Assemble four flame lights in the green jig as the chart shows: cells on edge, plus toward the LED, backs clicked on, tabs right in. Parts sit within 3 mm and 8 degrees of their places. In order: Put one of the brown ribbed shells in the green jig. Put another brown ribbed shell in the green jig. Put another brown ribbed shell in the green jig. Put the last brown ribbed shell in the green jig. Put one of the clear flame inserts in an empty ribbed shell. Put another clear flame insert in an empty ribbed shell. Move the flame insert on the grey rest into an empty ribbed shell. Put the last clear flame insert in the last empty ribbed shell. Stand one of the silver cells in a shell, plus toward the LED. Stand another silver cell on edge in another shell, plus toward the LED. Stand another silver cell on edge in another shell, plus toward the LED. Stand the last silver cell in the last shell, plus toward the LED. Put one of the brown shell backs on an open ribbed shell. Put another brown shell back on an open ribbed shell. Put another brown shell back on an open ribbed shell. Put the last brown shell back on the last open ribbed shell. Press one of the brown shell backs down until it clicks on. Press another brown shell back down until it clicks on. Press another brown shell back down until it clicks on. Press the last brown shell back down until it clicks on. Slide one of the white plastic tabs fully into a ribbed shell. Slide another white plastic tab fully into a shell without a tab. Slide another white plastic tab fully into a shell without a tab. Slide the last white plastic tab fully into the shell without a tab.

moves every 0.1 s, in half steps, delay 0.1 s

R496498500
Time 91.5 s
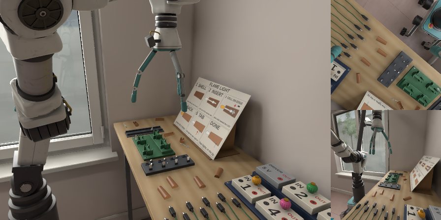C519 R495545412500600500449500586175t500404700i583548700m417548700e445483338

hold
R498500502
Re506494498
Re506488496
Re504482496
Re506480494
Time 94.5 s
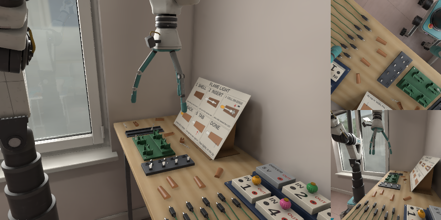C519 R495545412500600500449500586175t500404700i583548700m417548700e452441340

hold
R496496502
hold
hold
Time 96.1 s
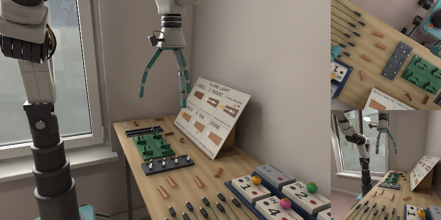C519 R499545420500600500465500594175t500404700i583548700m417548700e445440354

hold
hold
hold
hold
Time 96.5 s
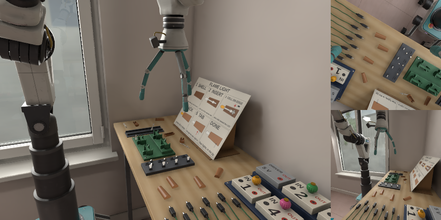C519 R500545416500600501465499594175t500404700i583548700m417548700e445440353

hold
hold
hold
hold
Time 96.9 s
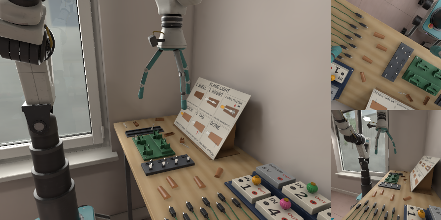C519 R499545418500600500465500594175t500404700i583548700m417548700e445440355

R500496502512502498500t500504500i497498500m503498500
R503494506526506497500t500509500i492495500m508495500
R505492509539510493500t500512500i490494500m510494500
R509492511547510492500t500511500i490495500m510495500
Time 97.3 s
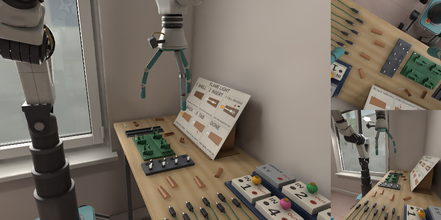C519 R500545419501600509467492594164t500412700i576544700m424544700e444443350

R510494513544508494500t500511500i490495500m510495500
R508496515536506495500t500511500i491495500m509495500
R509496519530506496500t500511500i491494500m509494500
R509496521532506496500t500511500i491494500m509494500
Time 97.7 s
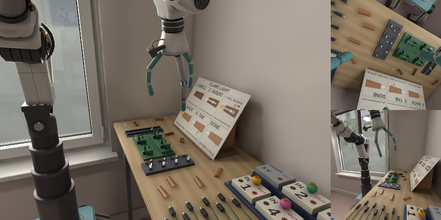C519 R503544422505594533471470591134t500427700i564537700m436537700e439457335

R514492530541506493500t500511500i491494500m509494500
R520490542555508491500t500511500i490495500m510495500
R524486561565508490500t500511500i490495500m510495500e485666444
R524482580571506489500t500511500i490495500m510495500e489640463
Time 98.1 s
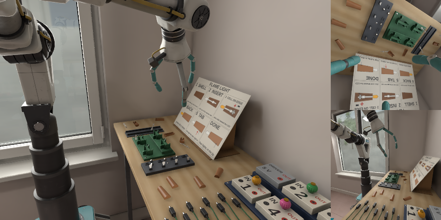C519 R506542429511581557473448581105t500442700i551529700m449530700e436475325

R525476598569504489500t500512500i490494500m510494500e502602484
R524470608567504491500t500512500i490494500m510494500
R520468608559504492500t500512500i490494500m510494500
R515468601552502493500t500512500i490494500m510494500
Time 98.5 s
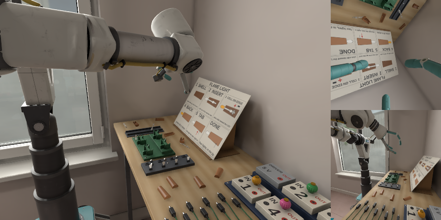C519 R510536447516551585471421553074t500458700i538522700m462522700e437497321

R509472584540500495500t500512500i489494500m511494500
R504476564528500496500t500506500i489494500m511494500
R501484540516500498500t500506500i495497500m505497500
Ri496497500m504497500
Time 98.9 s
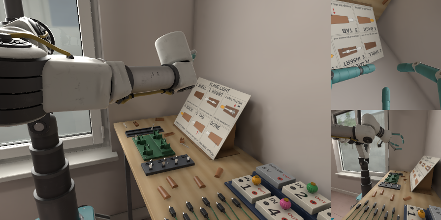C519 R512530461518530594468412534045t500471700i525514700m475514700e443512324

Rt500509498i491494497m509494497
R499496504t500501500i498499500m502499500
hold
Ri503502501m497502501
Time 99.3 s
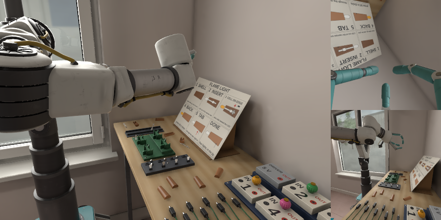C519 R512530462518528594468411533033t500477699i520511699m480511699e444514324

Rt500499500
hold
R499496504
R497494508
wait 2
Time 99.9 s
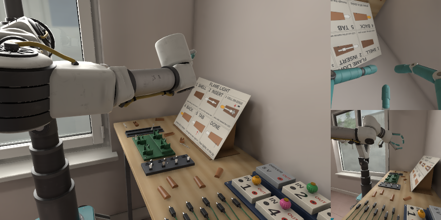C519 R513529463518528594468411533037t500475700i521512699m479512699e444515325

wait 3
R503496506502502498500
R511494509504506498500e500500500
R522492515507508495500e507506505
R533488520509512495500e513512510
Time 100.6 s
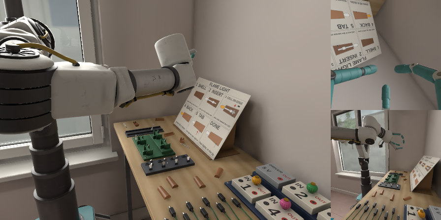C519 R513529463519527594468411532037t500475700i521512699m479512699e444515325

R544488525511514493500e518514512
R552488528511518493500e525520519
R559488533511520491500e529518520
R561490536509522491500e533518524
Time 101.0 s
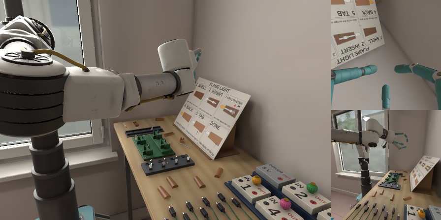C519 R521527466527521594467410529037t500475700i521512699m479512699e447517327

R563490538507524489500e538514527
R562492540504524487500e540510531
R560494541502524488500e543506533
R557498539500522488500e540500531
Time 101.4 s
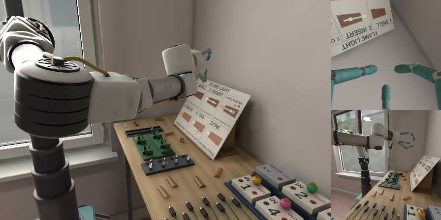C519 R533526472541514590465411529037t500475700i521512699m479512699e454520332

R553498535496522488500e541496533
R547500532494520489500e538490531
R540500527493520489500e534486528
R533500522493518489500e527488523
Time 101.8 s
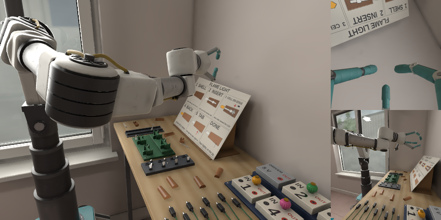C519 R544526478552511584463414535037t500475700i521512699m479512699e462519338

R528498514493514491500
R519500510493510495500
R511498507496506497500
hold
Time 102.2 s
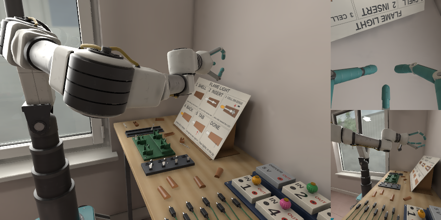C519 R551527480560512579462417541037t500475700i521512699m479512699e467516343

R498496502498502498500
hold
hold
hold
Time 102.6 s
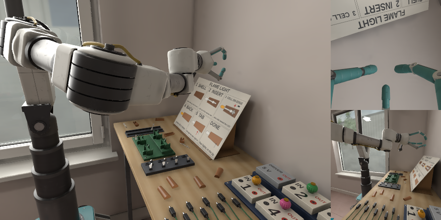C519 R552527480562512578462418543037t500475700i521512699m479512699e468516343

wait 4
R496496501
hold
hold
hold
R496496502
R497496504
R501494506500502498500
R505494509498504496500
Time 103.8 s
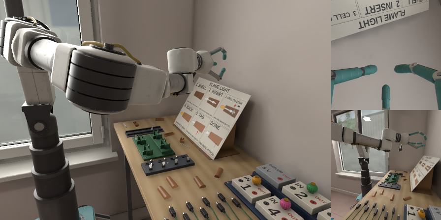C519 R551527480562512578462418543037t500475700i521512699m479512699e468515343

R512496513495508495500e509508511
R516498518491510495500e514512518
R519506522487512494500e519516526
R519514526481512494500e524516533
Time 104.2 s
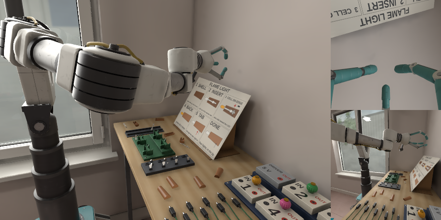C519 R554527482565513575461420547037t500475700i521512699m479512699e470516345

R519530526475514495500e527518537
R514544530467512498500e530518543
R506562531460510501500e531518548
R494580535450506506500e534518556
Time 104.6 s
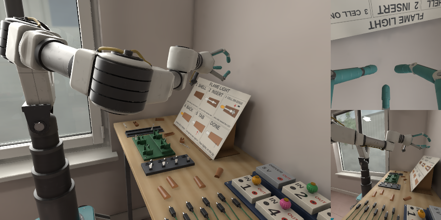C519 R558532485570520568463429560037t500475700i521512699m479512699e475519352

R476598535441500510500e532520556
R455614538431490513500e532520562
R432624537425480516500e531520565
R408628534422468518500e529518567
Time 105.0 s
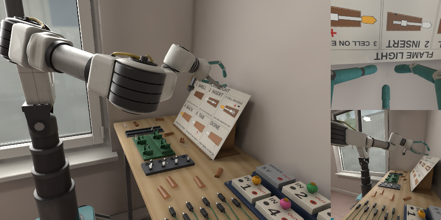C519 R556550491569544557466450580037t500475700i521512699m479512699e481522362

R387628529420458520500e527516569
R368620523420446524500e525516569
R355608515423438526500e523514568
R347592504427430528500e518514564
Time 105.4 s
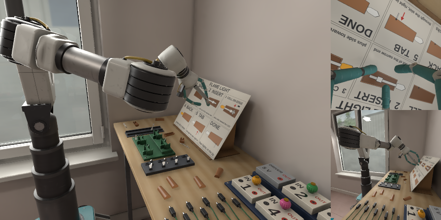C519 R537574495551575542450485585037t500475700i521512699m479512699e485526375

R348574494433426527500e516512560
R353558487441426528500e511512557
R367544483449430527500e511510551
R382530479457436526500e508508545
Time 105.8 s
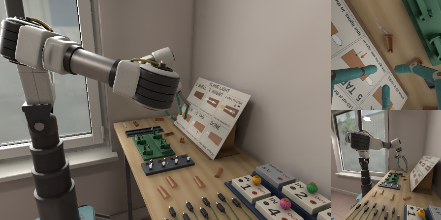C519 R509591493523595523419506558037t500475700i521512699m479512699e488528386

R400520479465444523500e507504537
R419510480474452517500e504506528
R439504484482464514500e502502518
R460502489487476510500e502504512
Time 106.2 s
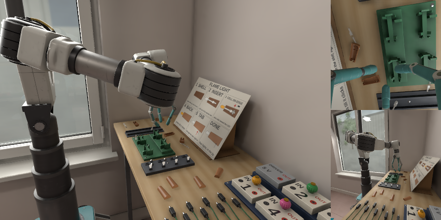C519 R490596488505600505403503525037t500475700i521512699m479512699e490530393

hold
hold
hold
hold
